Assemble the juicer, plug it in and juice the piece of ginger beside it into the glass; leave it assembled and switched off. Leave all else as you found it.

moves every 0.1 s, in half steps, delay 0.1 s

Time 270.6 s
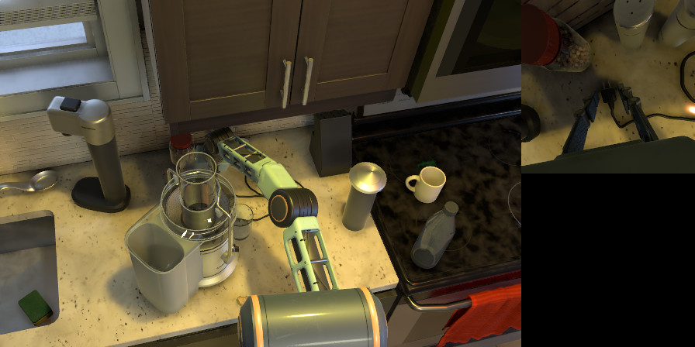C554 R474882527479595525597517516044e534791439

R500502500
R500496500500498502484
R502494500
hold
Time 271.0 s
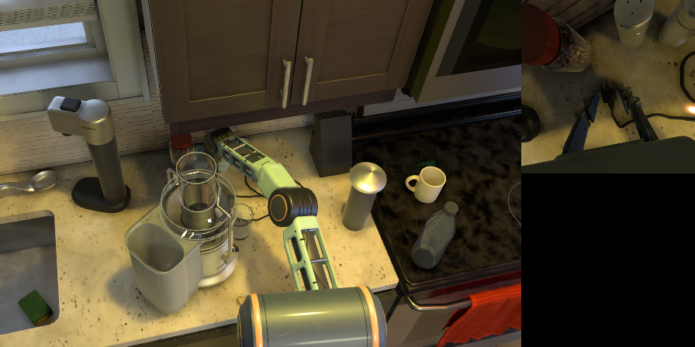C554 R474882527479595524597517516042e535791439

hold
R504496498
R532472486502500500496
R566450478504502500500
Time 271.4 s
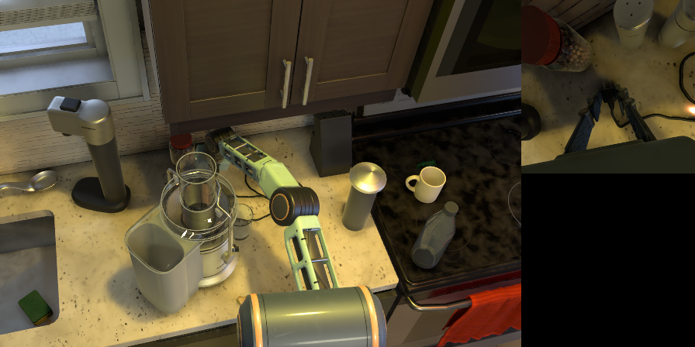C554 R475881527478595524597518517031e536789439

R592450482510502500500
R602470494516500498500
R604486502522500496500
R604492504524500496500
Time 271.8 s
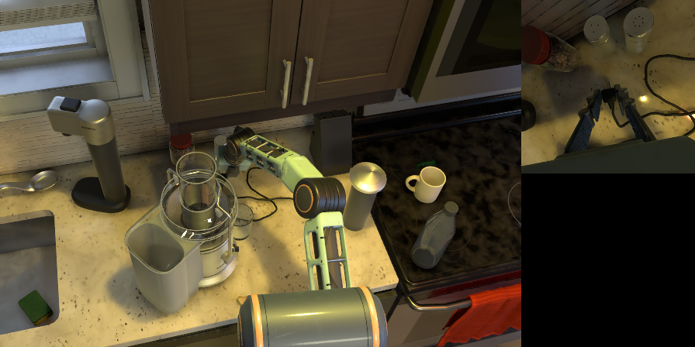C554 R492872524479592533597516517031e549771433

R606502504522500494500
R606514506522500490500
R602532508522498486500
R588540504520498486500
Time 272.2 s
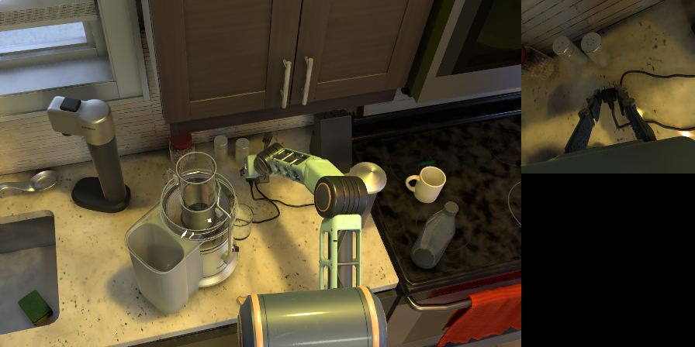C554 R515873525483586549598508520031e557761427

R554528502512500490500
R520508502
hold
hold
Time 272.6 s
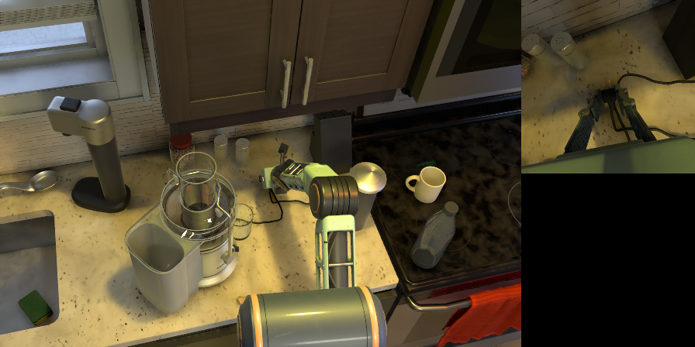C554 R527878525488582556598500521031e553759426

hold
R470500526500492500500
R444504550502486500500
R454516542514490504500
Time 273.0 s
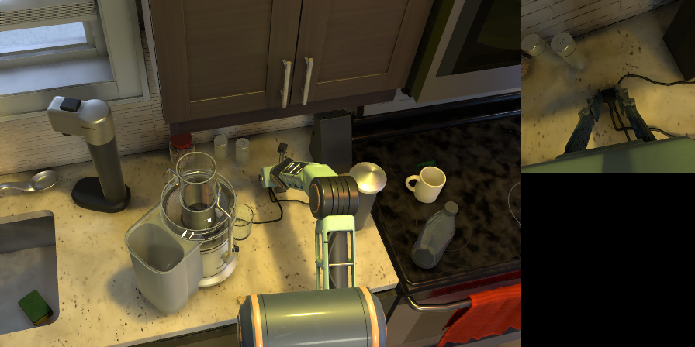C554 R525878527487582556597500523031e554761427

R474524518528494508500
R486520504538496512500e366514484
R494516502546500514500e364536486
R504520502554502514500e378566498
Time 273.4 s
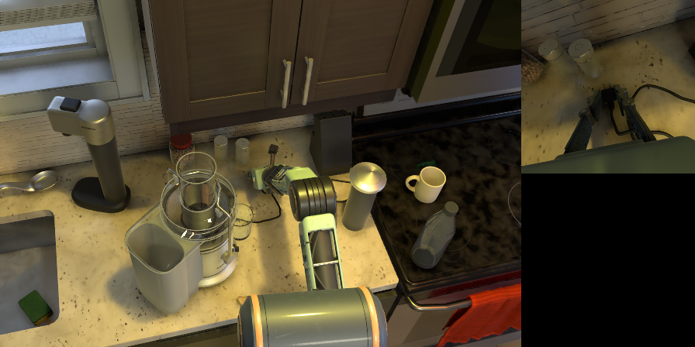C554 R517881533479571567596501529030e539766429

R508528498556502514500e388602508
R508534498550502512500e414620516
R508536496532502506500e452592514
R508536494e482550510
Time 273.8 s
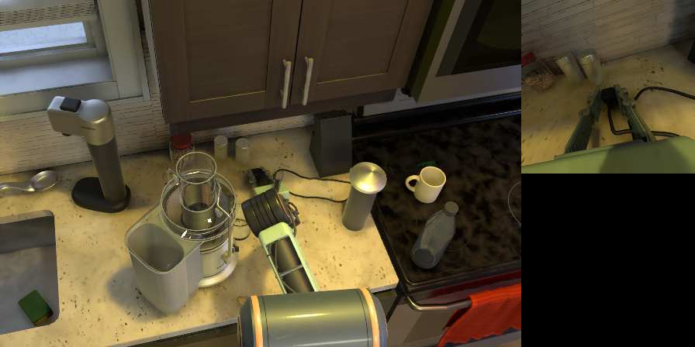C554 R517884533473535589596500529030e517785430

hold
hold
R506534496492502498496
R506534496492502498508
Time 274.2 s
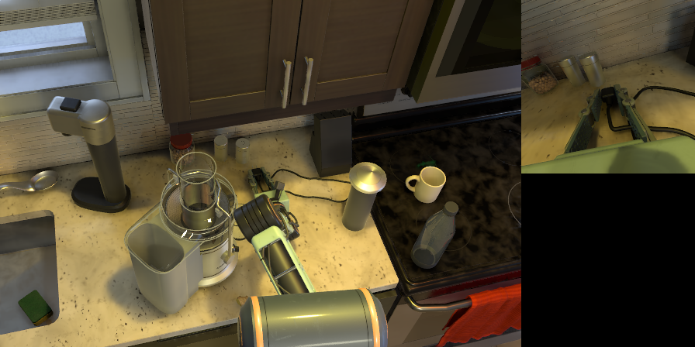C554 R517885533472527592596500529030e514790431

hold
hold
hold
hold
R506492496490502496490
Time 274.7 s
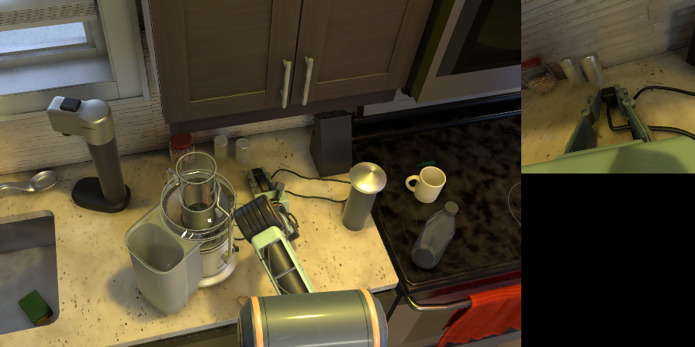C554 R517885533472526592596500529029e514791431

R506448498
R504408502498502500500
R500392510
R496400522504500502500e520432470
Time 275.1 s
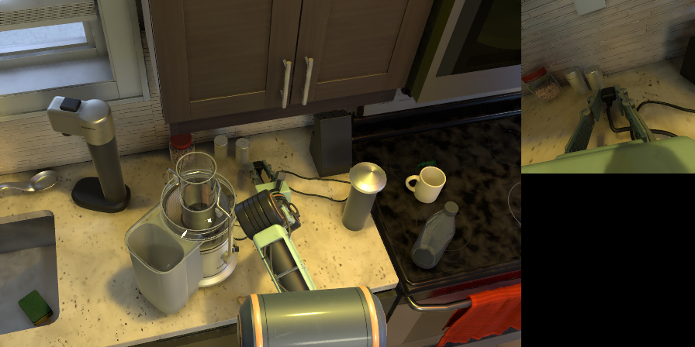C554 R518872533474530592596500528029e515780426

R494406532e524442474
R494408538504502500500e520452476
R492406542504502500500
R490408542504502502500
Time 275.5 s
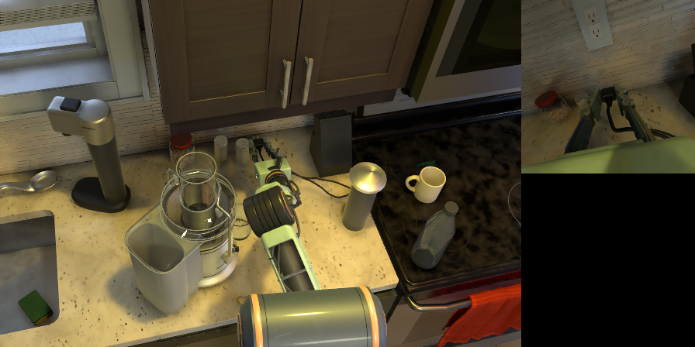C554 R516851540475528592596499527029e519767420

R490412542
R490410544
R490412546504502500500
R488414550
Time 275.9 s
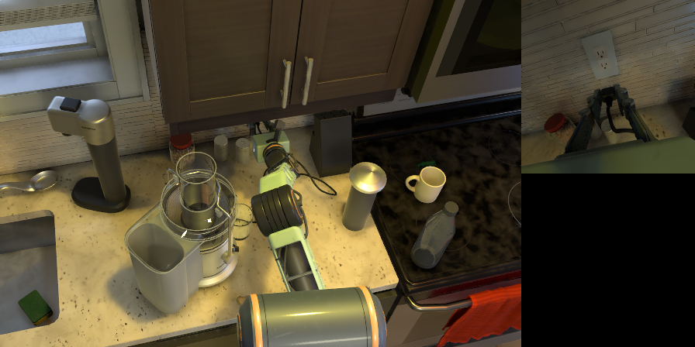C554 R514832549475527593597500526029e523759416

R486422550
R492450532
hold
hold
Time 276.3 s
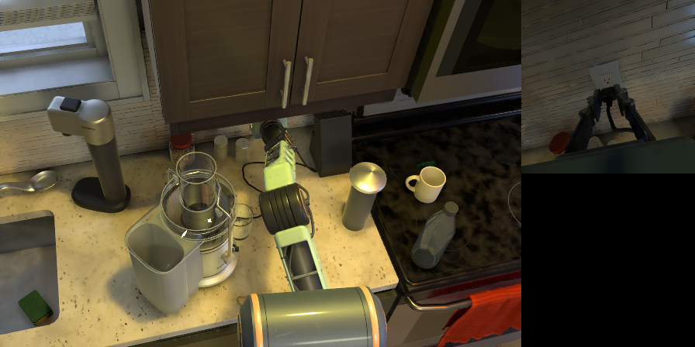C554 R512819557476526594597500525029e526757416

hold
hold
R496502516498498500500
R492502534496498500500
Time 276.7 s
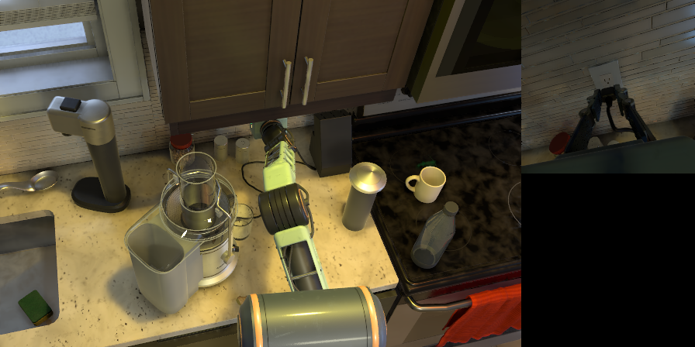C554 R512819557476526594597500525029e526757416

R492502540
R492500536498498500500
R490498530
R494498528
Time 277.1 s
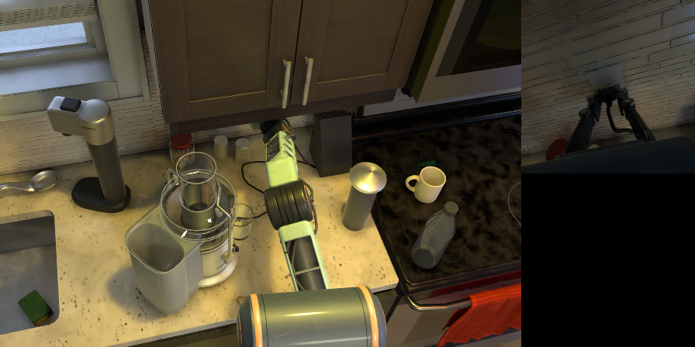C554 R510819566475528593596500526029e529761421

R494500522
R494500514
R496500516
R494498520
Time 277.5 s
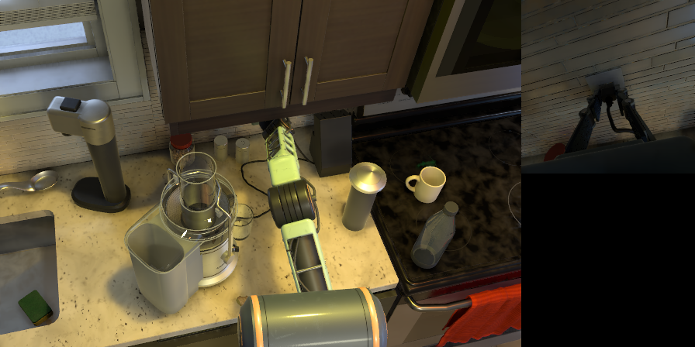C554 R510819569474528593596500527029e531764424

R494498522
hold
hold
R496500512
R498502504
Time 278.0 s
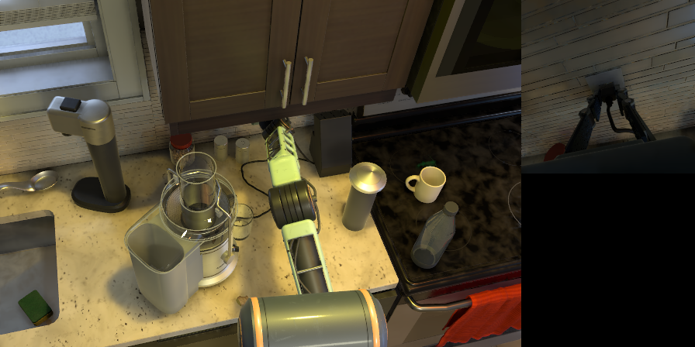C554 R510819569474528592596500527029e531765424

R500502502
R500502500
hold
R500502502
hold
